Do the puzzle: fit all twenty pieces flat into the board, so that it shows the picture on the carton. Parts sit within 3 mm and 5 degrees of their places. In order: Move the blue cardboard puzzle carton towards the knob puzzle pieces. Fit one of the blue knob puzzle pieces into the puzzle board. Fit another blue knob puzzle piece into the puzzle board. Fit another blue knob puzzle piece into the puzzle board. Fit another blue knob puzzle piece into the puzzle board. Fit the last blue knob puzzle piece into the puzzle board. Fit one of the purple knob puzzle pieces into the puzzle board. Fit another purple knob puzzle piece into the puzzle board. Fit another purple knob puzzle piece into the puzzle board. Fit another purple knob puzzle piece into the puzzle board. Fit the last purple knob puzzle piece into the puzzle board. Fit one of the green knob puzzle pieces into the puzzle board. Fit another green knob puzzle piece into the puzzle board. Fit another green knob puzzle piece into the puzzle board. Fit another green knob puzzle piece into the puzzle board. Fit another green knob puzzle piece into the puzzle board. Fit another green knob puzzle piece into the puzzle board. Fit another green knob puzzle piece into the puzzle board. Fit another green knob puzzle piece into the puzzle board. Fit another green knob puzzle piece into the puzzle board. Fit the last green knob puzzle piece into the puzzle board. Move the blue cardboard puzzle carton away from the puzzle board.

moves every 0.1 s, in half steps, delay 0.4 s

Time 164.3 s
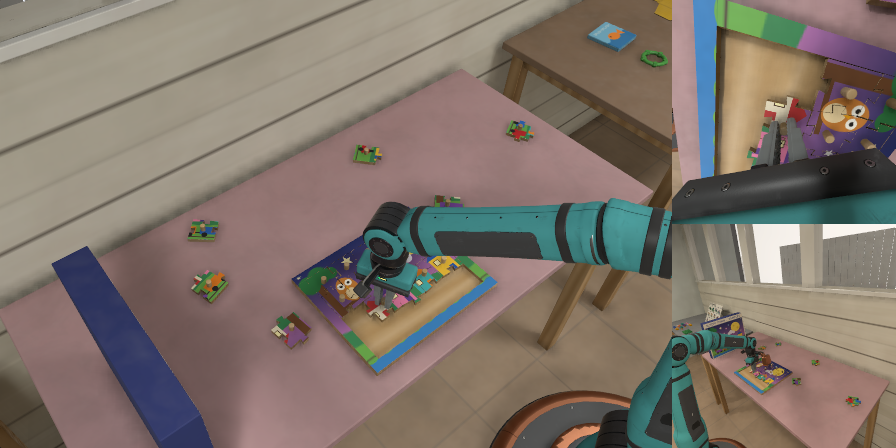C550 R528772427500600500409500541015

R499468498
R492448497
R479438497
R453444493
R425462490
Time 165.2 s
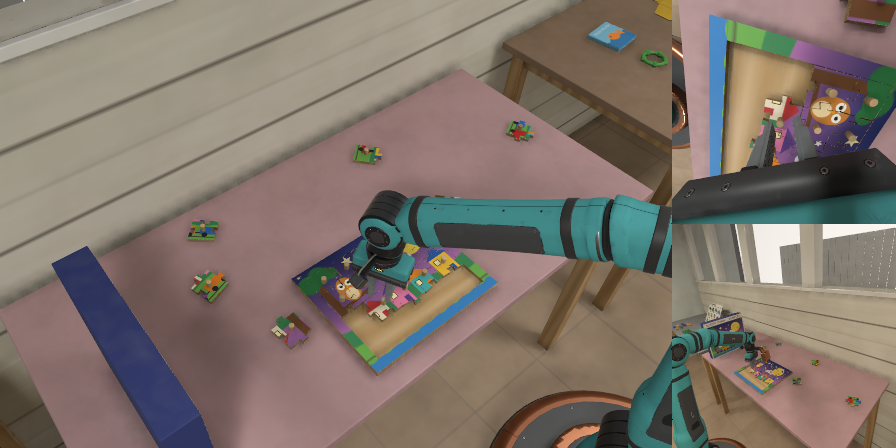C550 R525763426500600500409500541026

R374512480
R403522485
R439530491
R466528493
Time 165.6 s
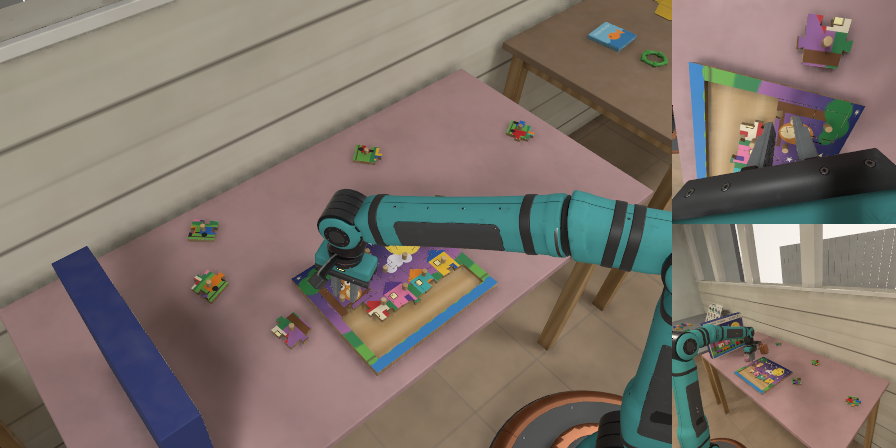C550 R505761424501600500409500541026

R488520497
hold
R500502500
hold
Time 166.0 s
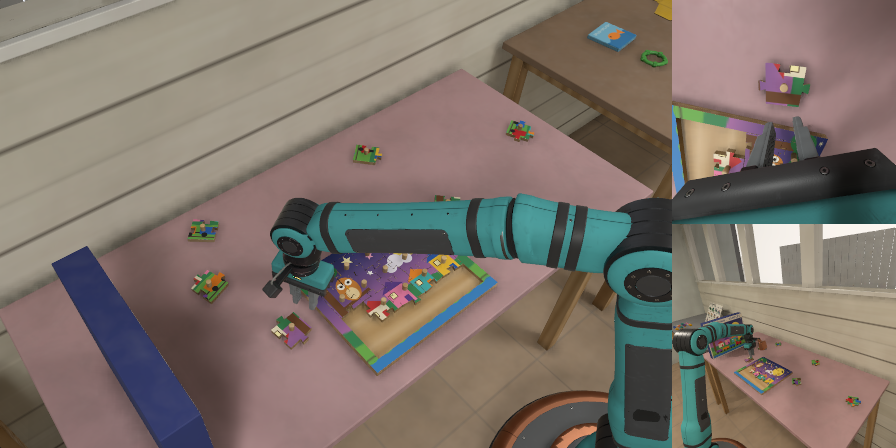C550 R486764421501600500409501541026

hold
R498500490
R494504481
R486516465
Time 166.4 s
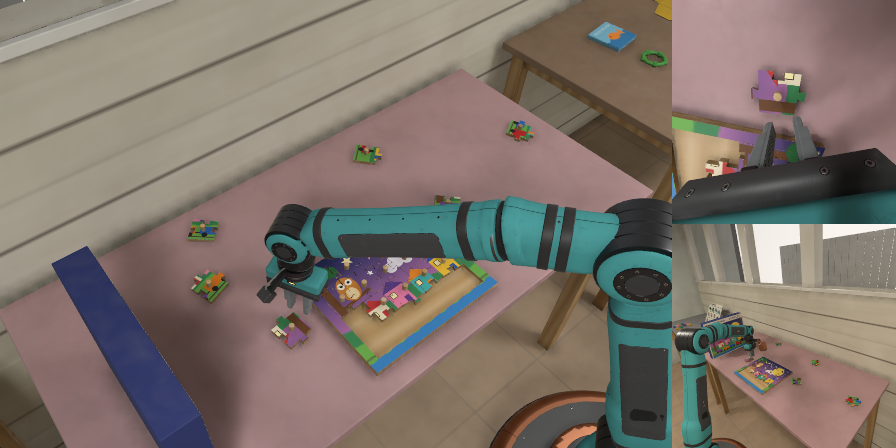C550 R484767421500600500409500541026

R482526456
R483530457
R488526468
R494514483
hold
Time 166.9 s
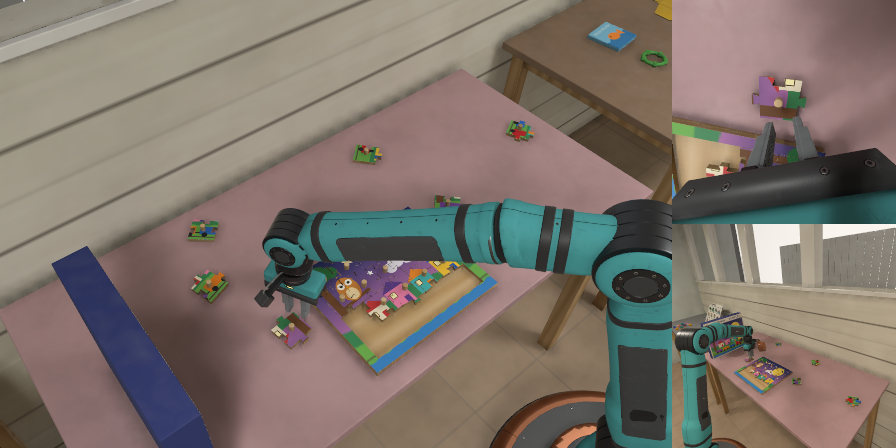C550 R483768419500600500409500542026

hold
R502498499500500500474
R502498499
hold
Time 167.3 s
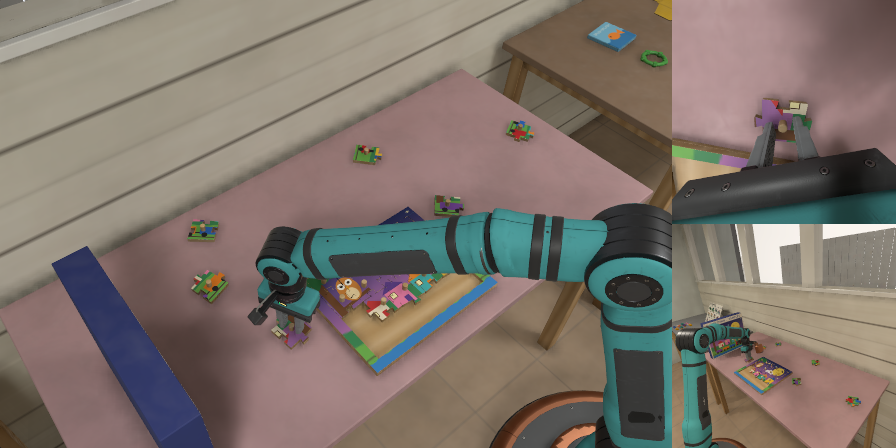C550 R481773413500600500409500541026

hold
hold
hold
R502484499
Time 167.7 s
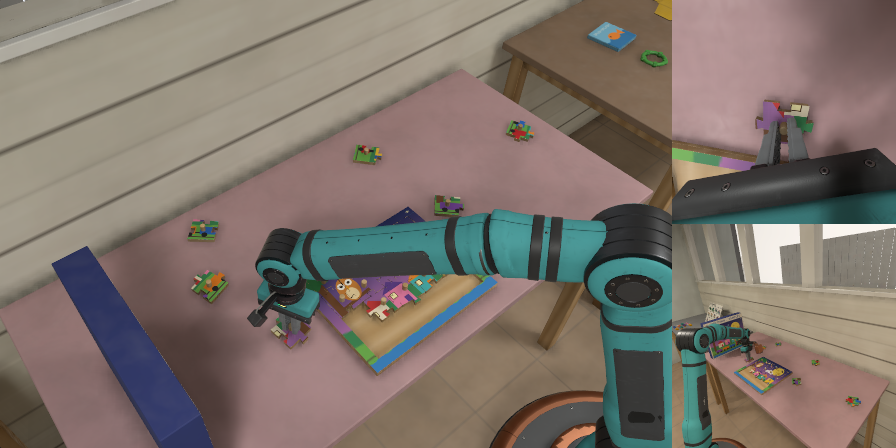C550 R480773413500600500409500541011

R504468498501496502500
R507444501501488502500
R513430501500476500500
R520436502500456500500
R529452502500438500500
R533470504500424500500
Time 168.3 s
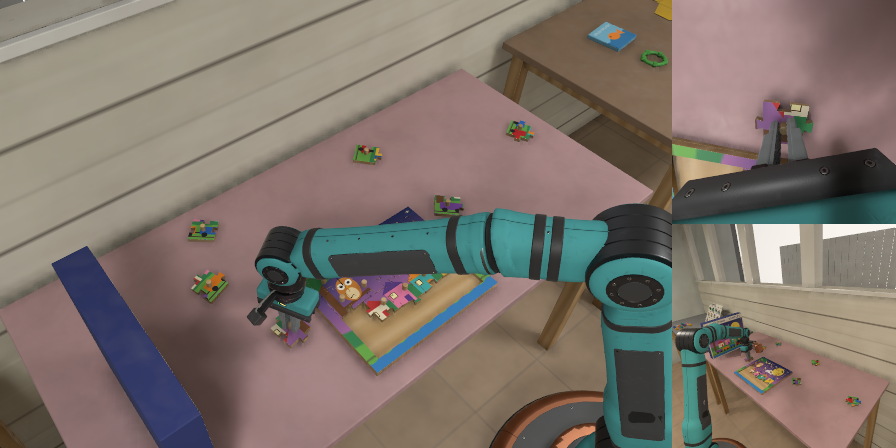C550 R480771412500600500409500541010

R536482504500418500500
R539490506500414500500
R540494505500412500500
R540494506500412500500
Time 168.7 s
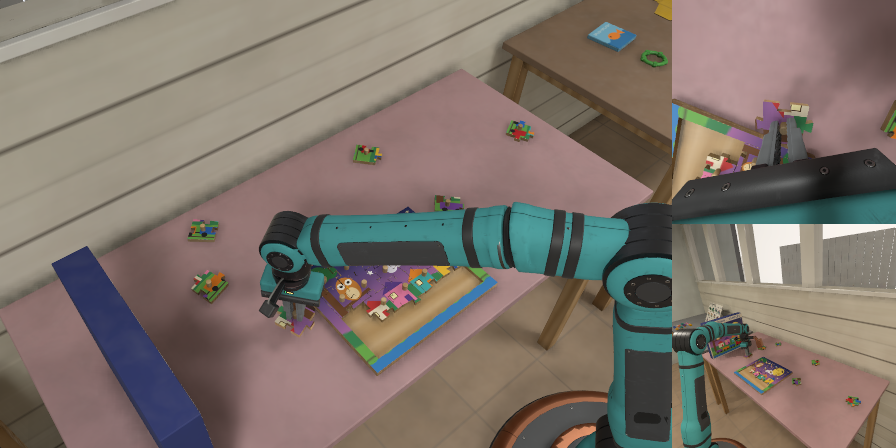C550 R484762413500600500401500516010

R538494504500412500500
R539496505500412500500
R539496504500412500500
R539496505499412502500
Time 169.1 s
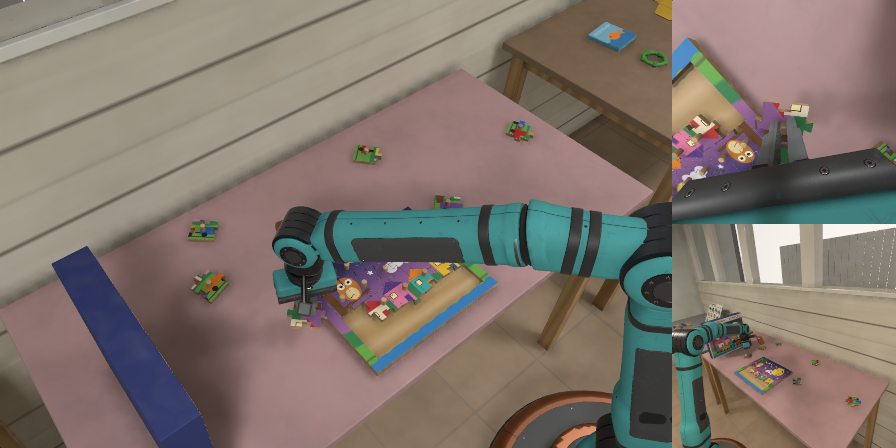C550 R489760414500600500406500467010

R538496504499412501500
R538496506500412500500
R538496505500412500500
R539496505500412500500
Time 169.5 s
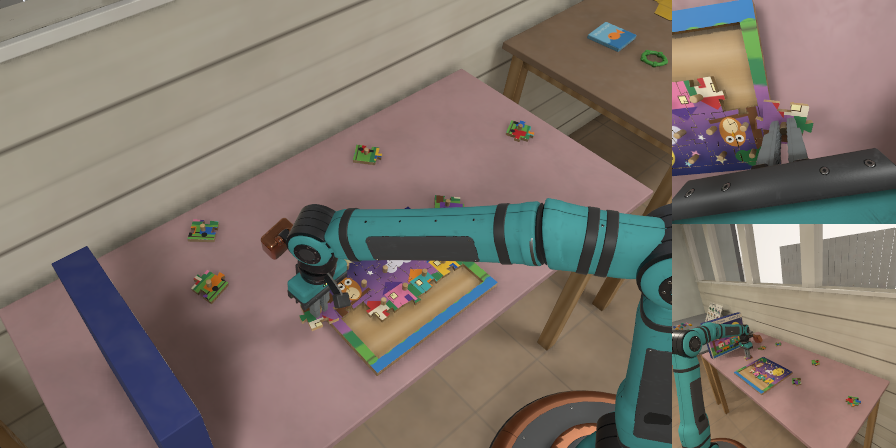C550 R495760415500600500433500425010

R539496505500412500500
R539496504500412500500
R540496505500412500500
R540496504500412500500
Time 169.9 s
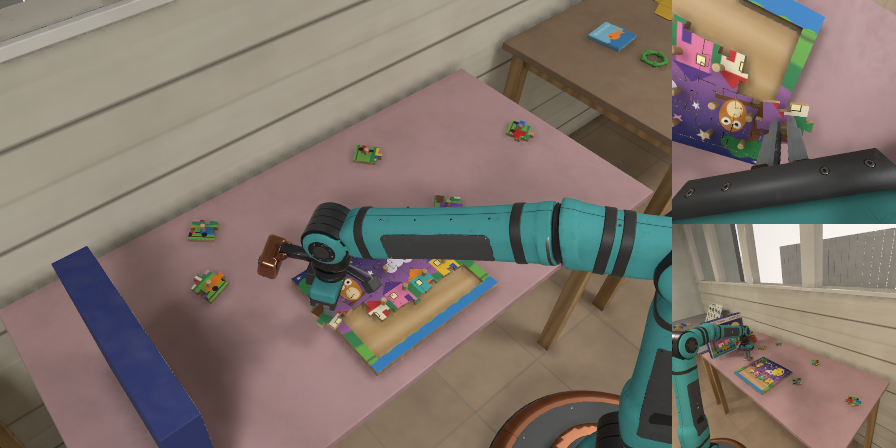C550 R501760416500600500478500402010

R538498504500412500500
R537502505500414500500
R536506505500416500500
R533518505500426500500
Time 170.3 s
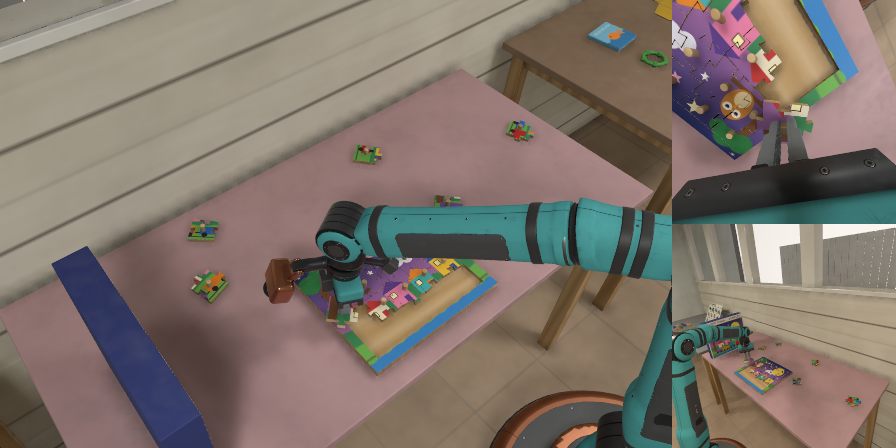C550 R507760416500600500528500404010

R527534502498440499500
R518542502499462499500
R510540500500478500500
R506528501
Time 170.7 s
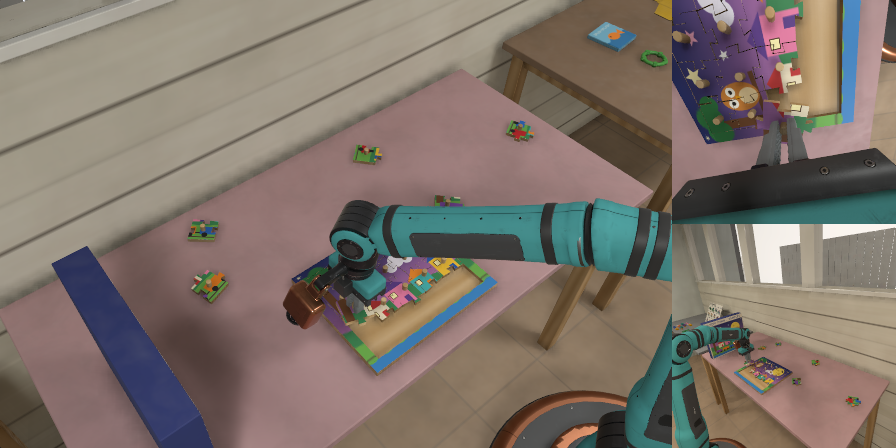C550 R513761417500600500570501429010

R504512500
hold
hold
hold
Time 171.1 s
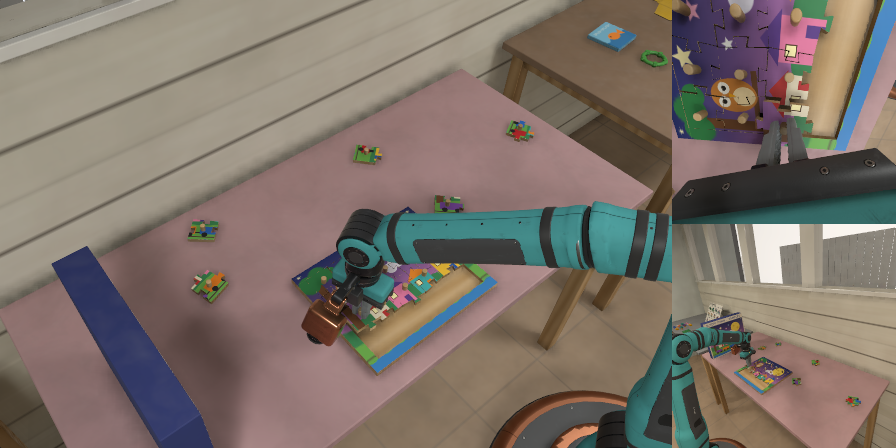C550 R516767418500600500584500446010

R502498499
hold
R502502499
R503506498
R503510498
R503510501
R503510501
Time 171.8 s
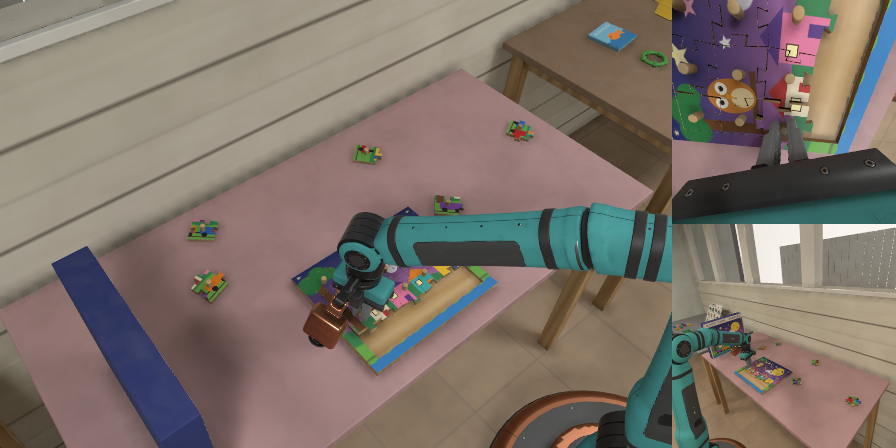C550 R516769418500600500585500447010

R503512501
R502510499
hold
R502498499
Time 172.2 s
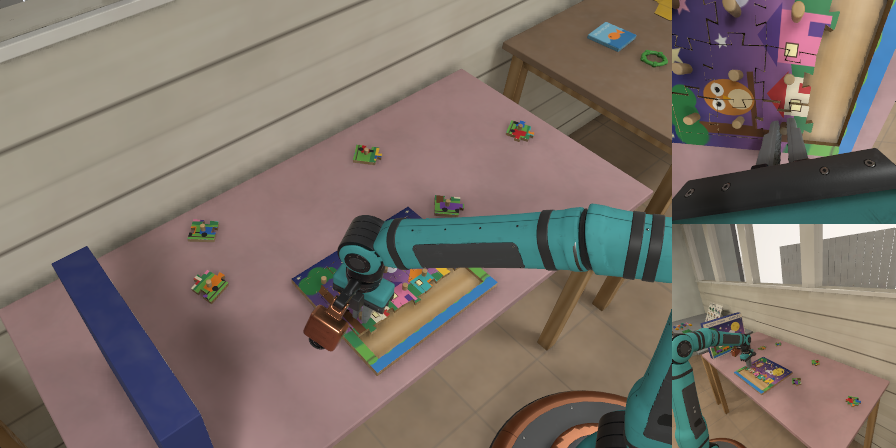C550 R516770417500600500585500447010

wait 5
R502498499500500500516
hold
hold
hold
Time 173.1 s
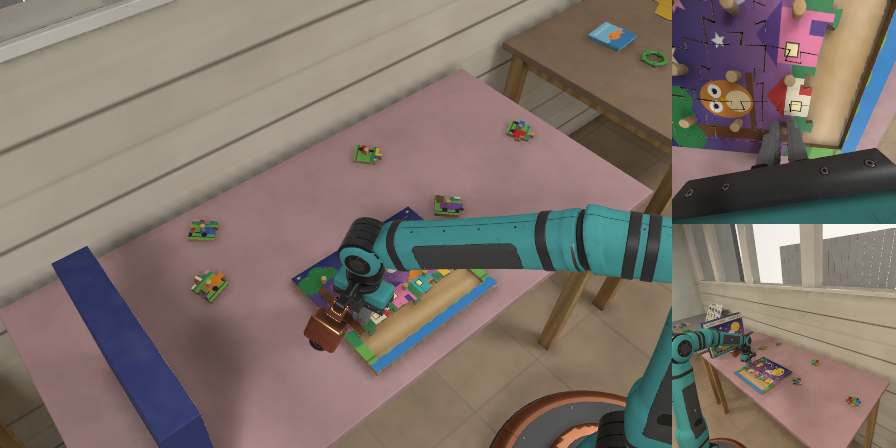C550 R516772418500600500585500447010

hold
R501486502
R502472503500502500500
R503454520500512500500
R506442539500526500500
R508448568500546500500
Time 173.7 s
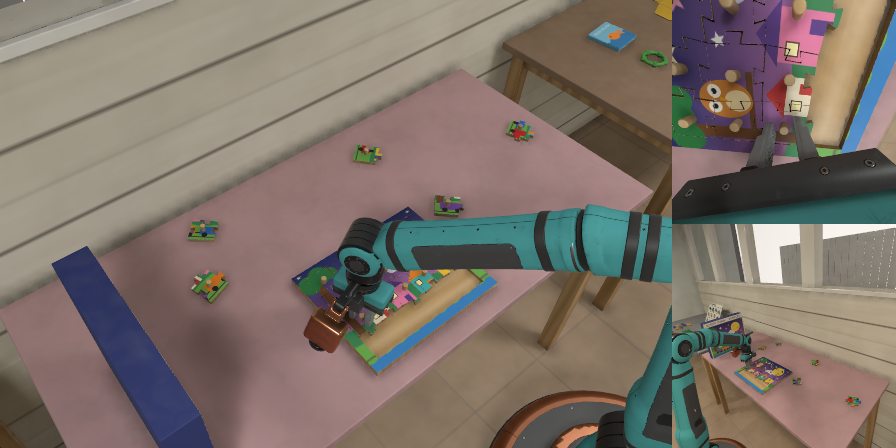C550 R516772417500600500585500447026

R509460596500562500500
R512476616500574500500
R511486629500582500500
R513492632500584500500
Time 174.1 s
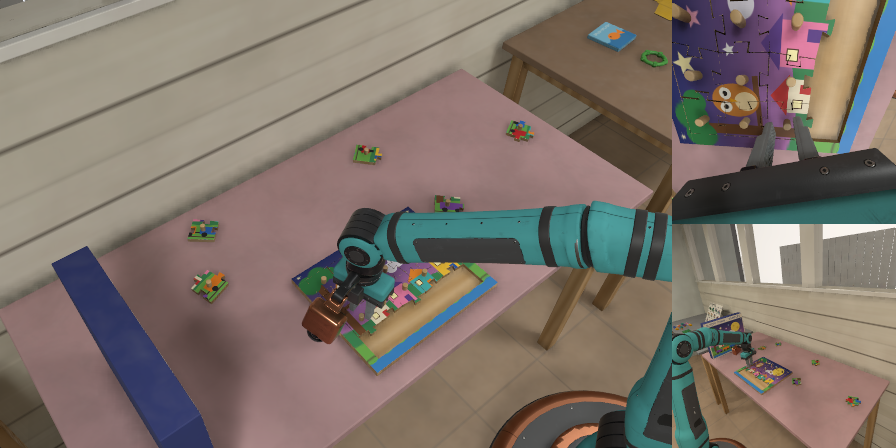C550 R516766420500600500582500442026

R513496635503586499500
R514498633503584499500
R514498633503584499500
R513498633502584500500
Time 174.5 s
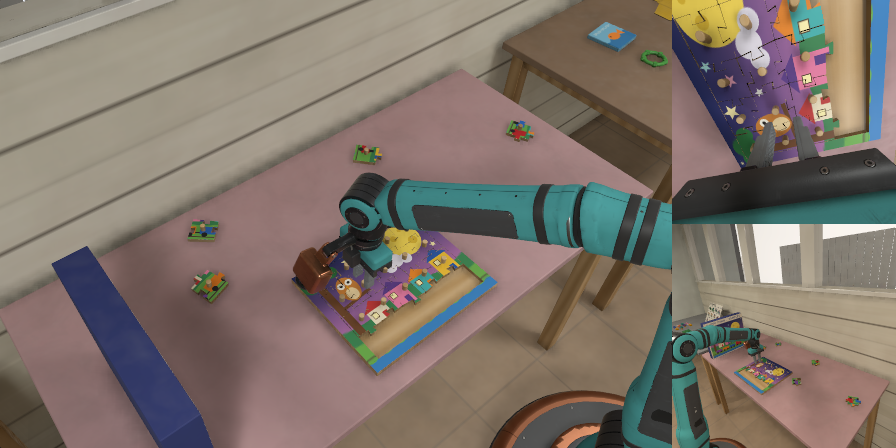C550 R517761437500600499554499416026

R513498634502584500500
R515498634502584500500
R513498634502584500500
R513498634502584499500
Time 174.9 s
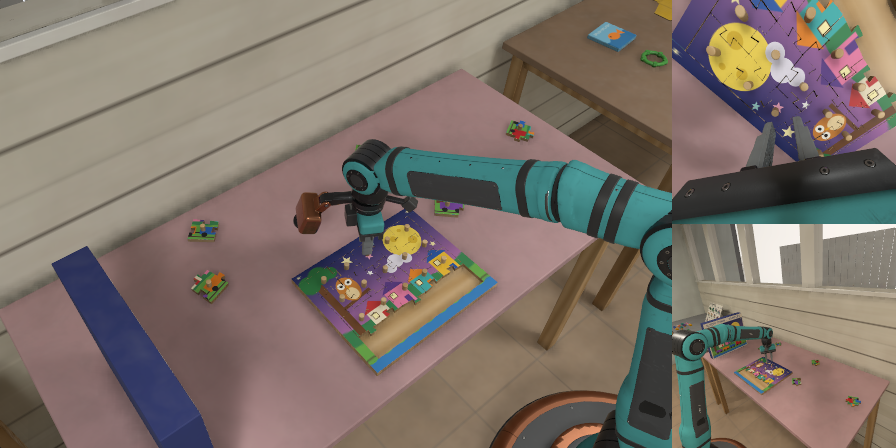C550 R519761459500600499509499400026

R513498633502584499500
R514498633502584499500
R513498632502584499500
R512498632503584500500
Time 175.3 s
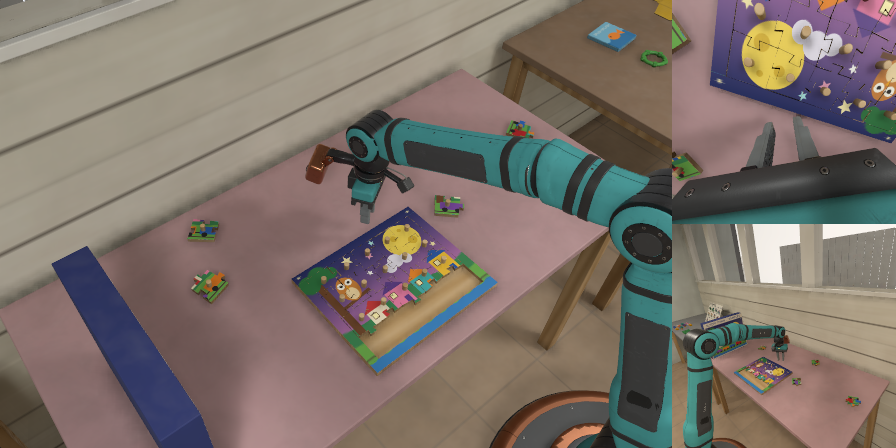C550 R521761481500600499461499408026

R513498632503584500500
R512498633503584499500
R512500632500584500500
R511502630500584500500
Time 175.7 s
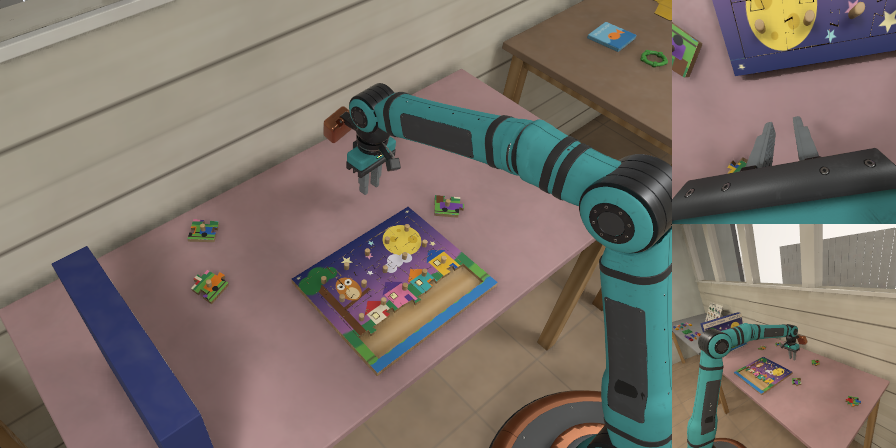C550 R523761503500600499423499436026

R512506631500584500500
R512512621502578498500
R512522610502570500500
R509526584502552500500
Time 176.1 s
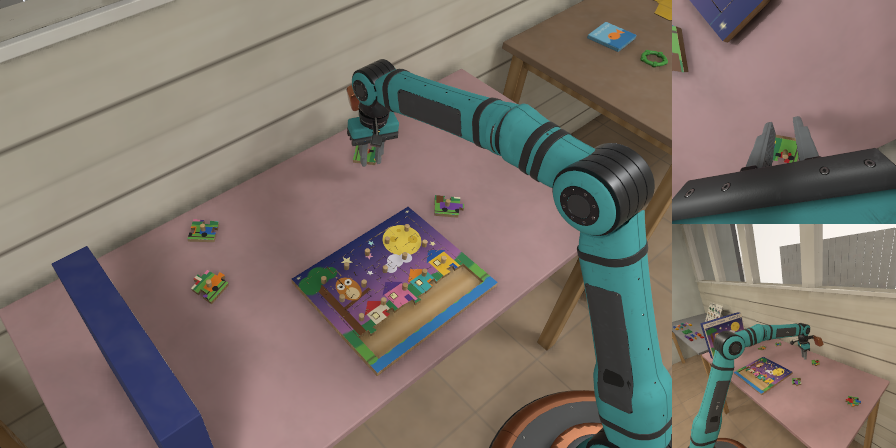C550 R525761525500600500402500480026

R506526556500536500500
R502518531500520500500
hold
hold
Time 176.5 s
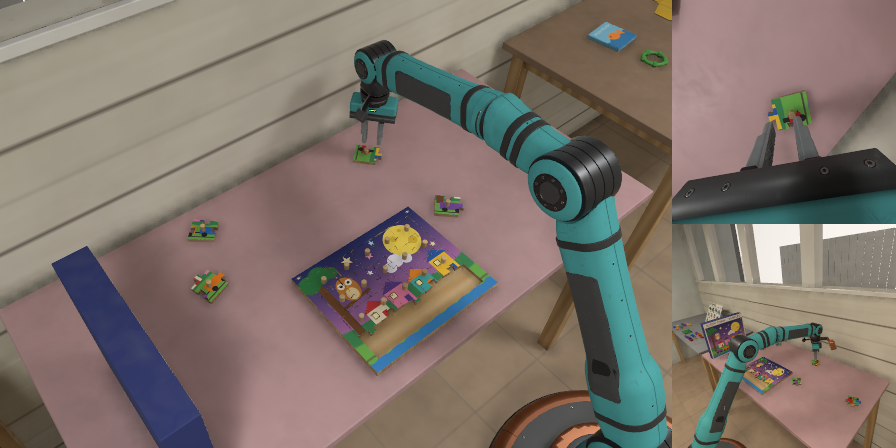C550 R526763545500600500403500525026

hold
hold
hold
hold
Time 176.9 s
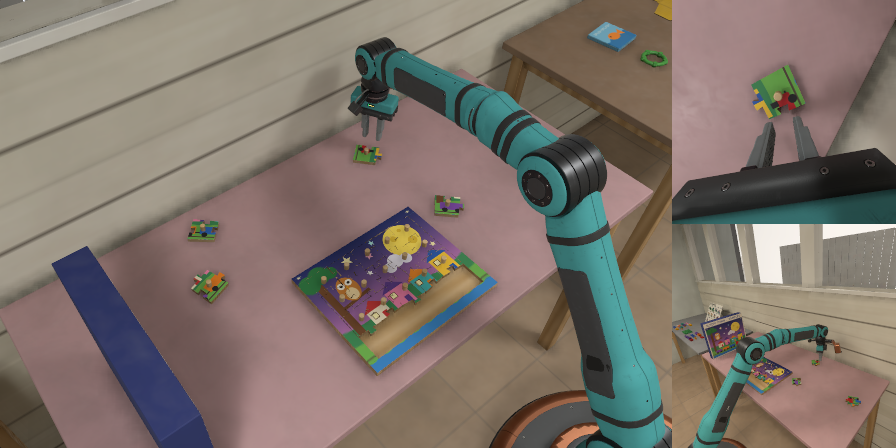C550 R527767553500600499409500541026

R501496497
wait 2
R497500488
R492506477
R485516461
R479526453
R480530456
R485526467
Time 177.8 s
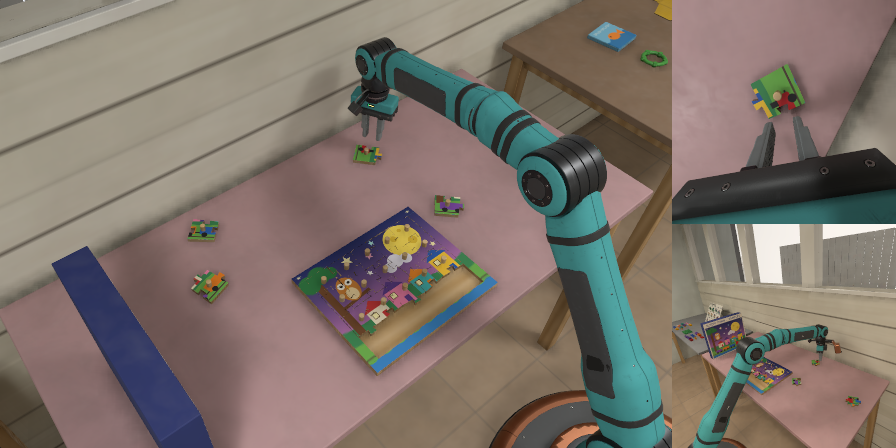C550 R527767553500600500409500541026

R494516481
hold
hold
R502498499500500500474
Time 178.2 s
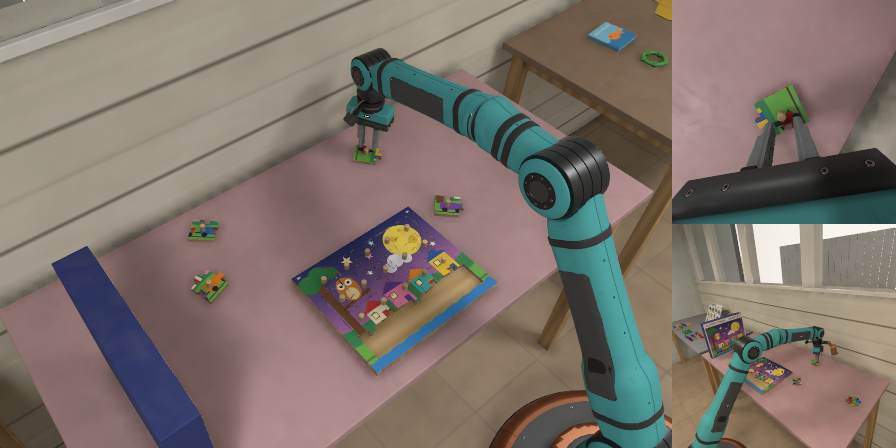C550 R524771546500600500409500541026

hold
hold
hold
hold
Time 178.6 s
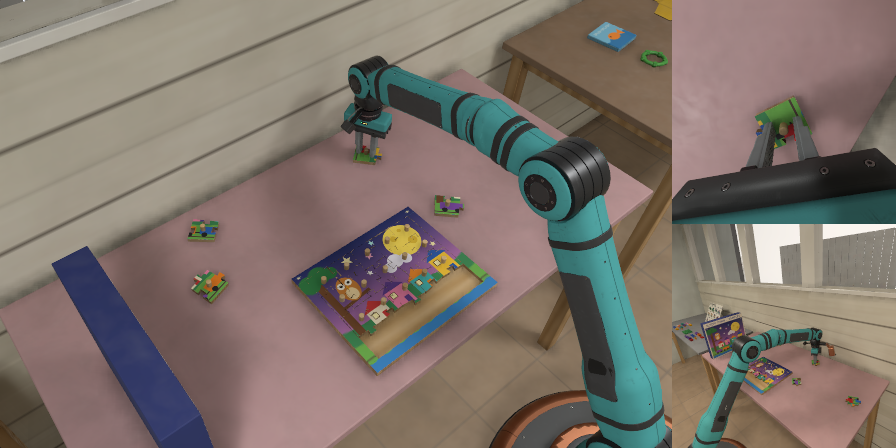C550 R523773544500600500409500541026

hold
R501484497
R502468495500498500500
R509446485500492500500
R516432471500482500500
R527436447500464500500
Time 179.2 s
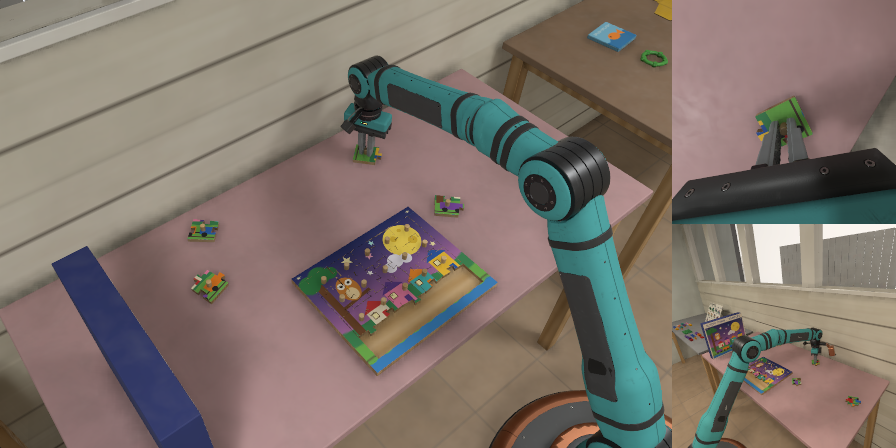C550 R523773544500600500409500541011

R537448425500448500500
R547468403500436500500
R553480391500428500500
R557490386500424500500
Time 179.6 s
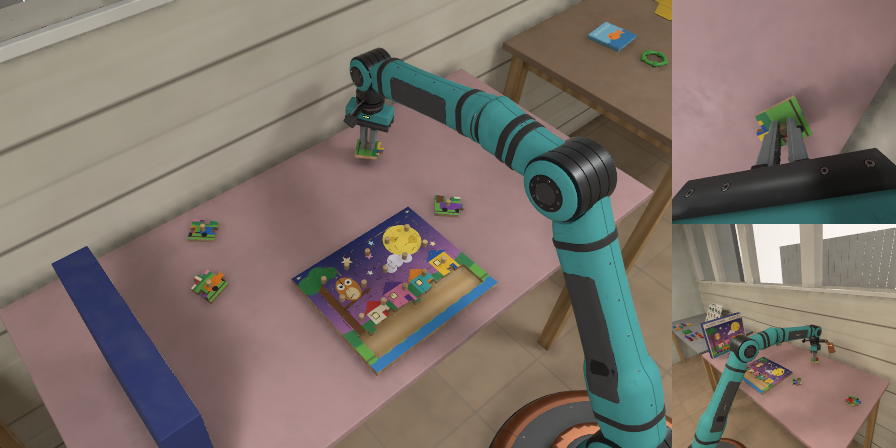C550 R524766542500600500406500535011

R558492385500422500500
R559496383500422500500
R559496384500422500500
R557496383500422500500
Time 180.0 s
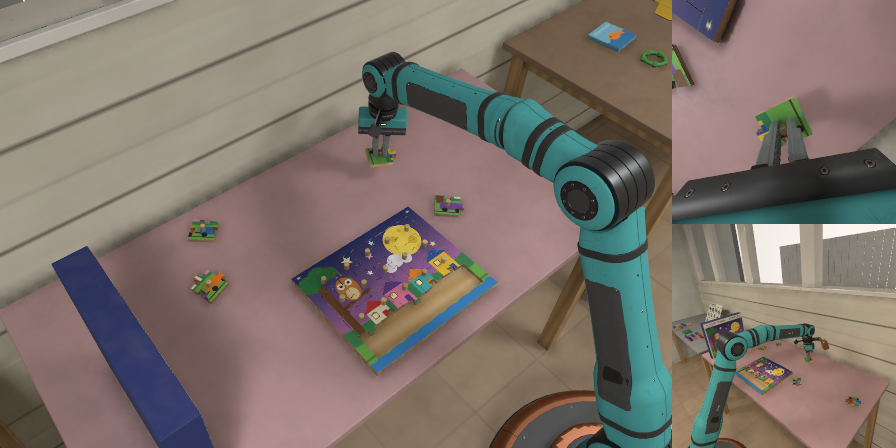C550 R531760526500600500400500500011

R558496383500420500500
R556496383498420499500
R557496383497420500500
R557496384497422500500
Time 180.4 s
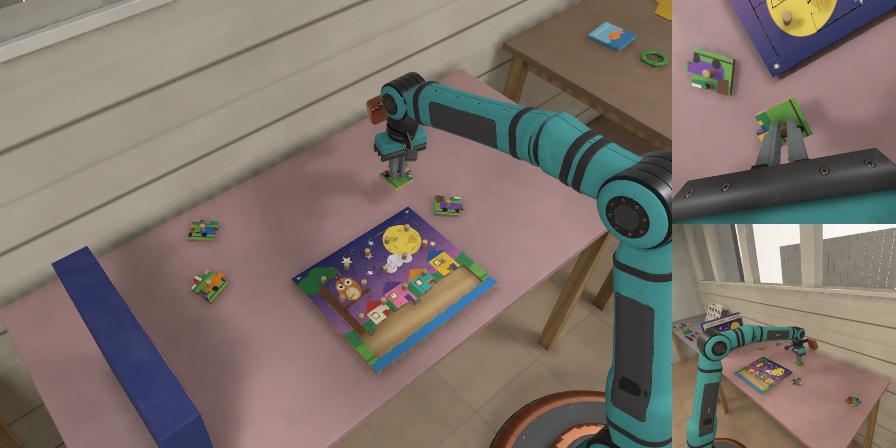C550 R541760507500600501410500456011

R558496384498422501500
R560496382500422500500
R558496383500422500500
R559496382500422500500
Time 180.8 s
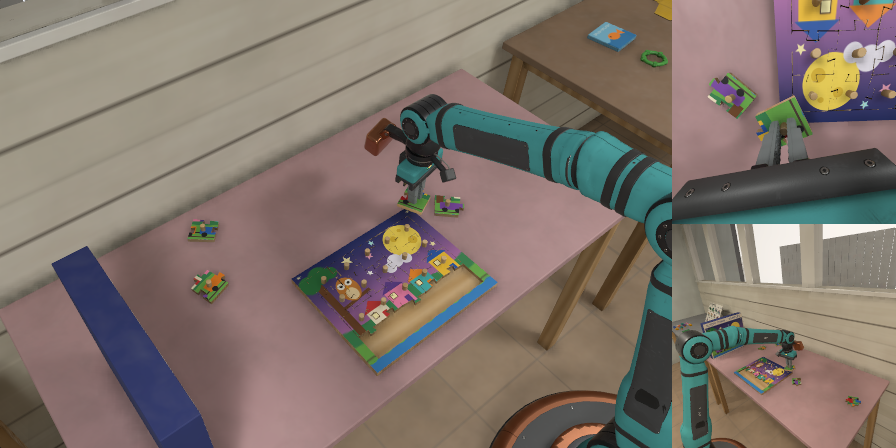C550 R550760488500600500439500421011

R558498383498422501500
R557502384498422500500
R554508390498424498500
R547522407498436498500
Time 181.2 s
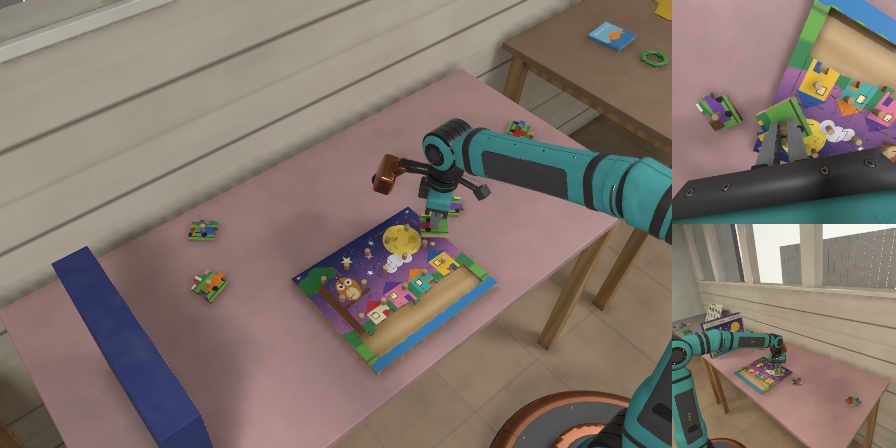C550 R559760469500600501480501402011

R536536428498450500500
R524542453498470499500
R514540475
R507526490500494500500
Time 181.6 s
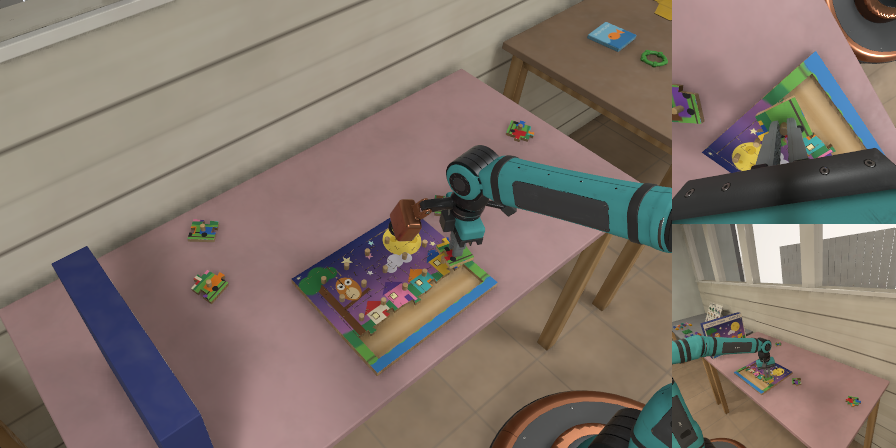C550 R568761451500600501524501403011

R502512496
hold
hold
hold
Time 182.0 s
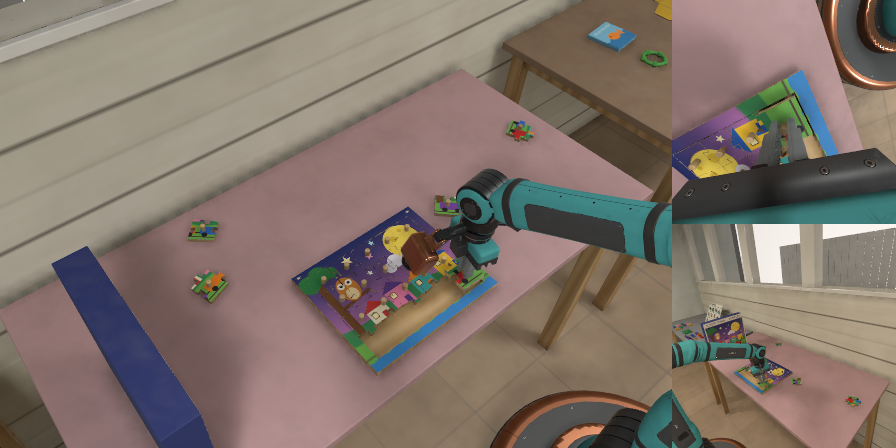C550 R572767443500600500541500409011

hold
R501500498
hold
R501504498
R501508498
R501512498
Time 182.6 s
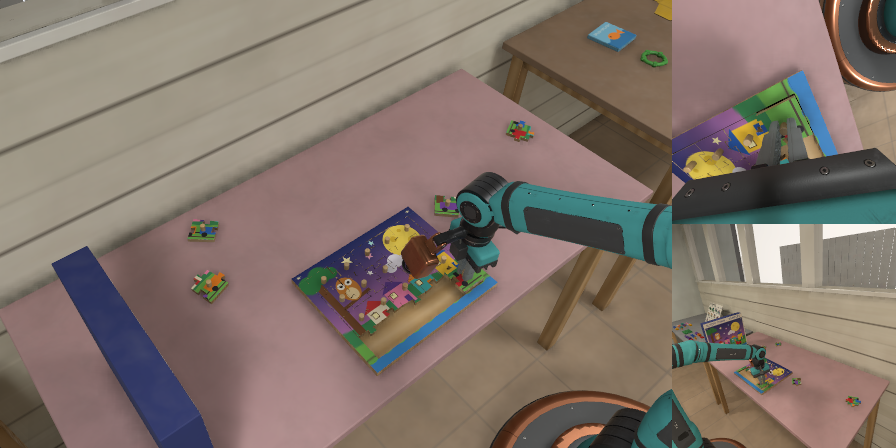C550 R572768443500600500541500409011

R503512499
R502512501
R502510501
R500508500
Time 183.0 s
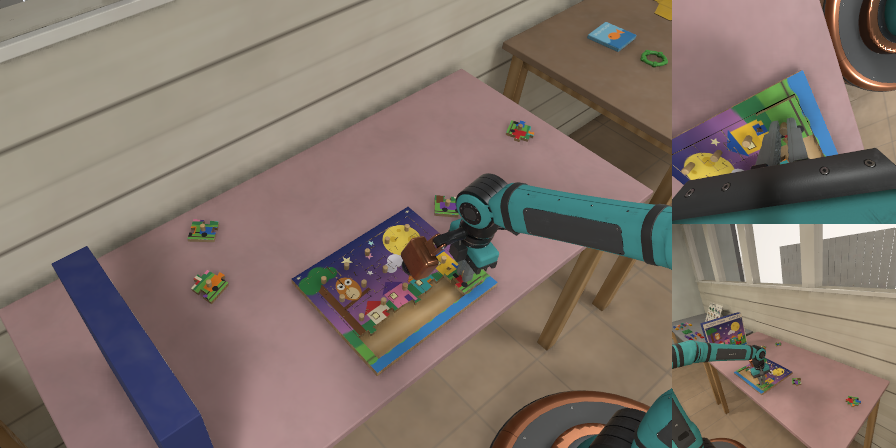C550 R572770443500600500541500409011

hold
hold
R501498498
hold
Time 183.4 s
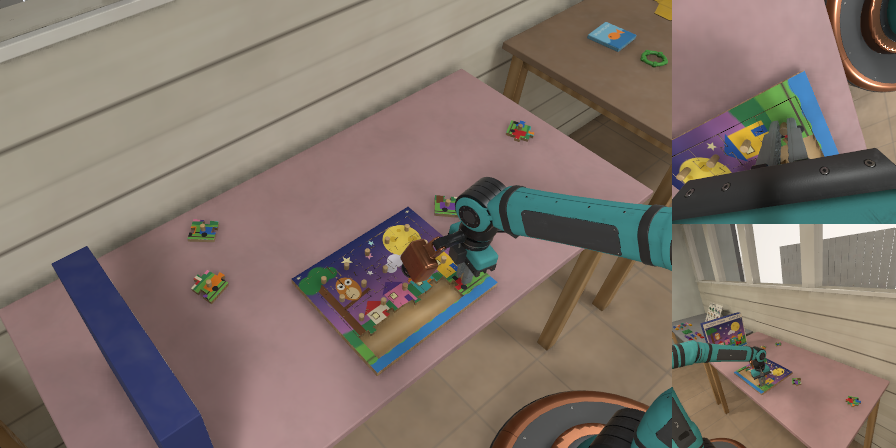C550 R572772443500600500541500409011

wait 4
R501498498500500500516
hold
hold
hold
R502494501
R502482501500502500500
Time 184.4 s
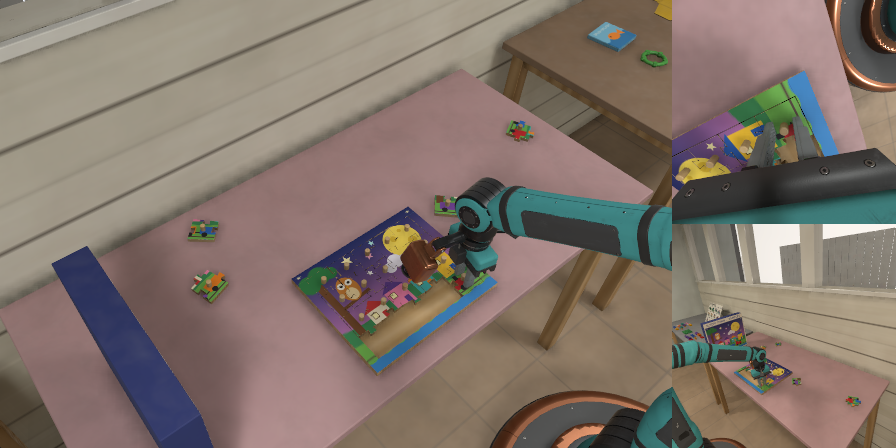C550 R572772443500600500541500409027

R505466509500504500500
R513448525500514500500
R524442550500526500500
R538452584500542500500
R549468613500556500500
R559482634500564500500
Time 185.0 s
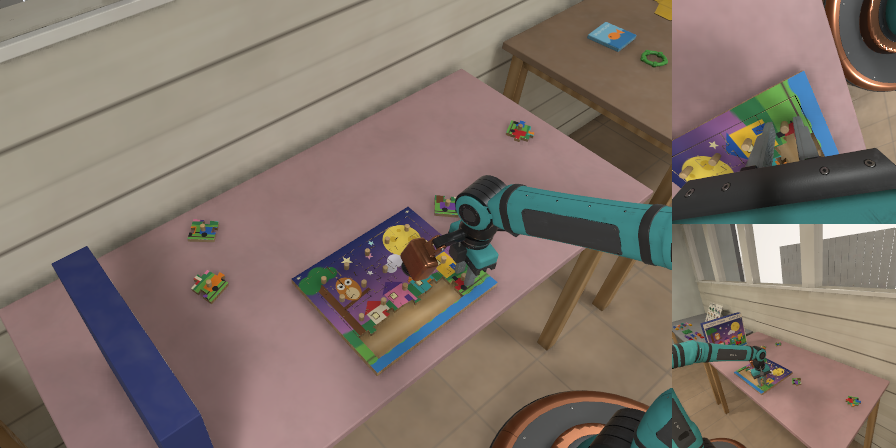C550 R572770443500600500541500409026

R563492641500570500500
R565496643502570498500
R565498644502572498500
R565498643502570498500
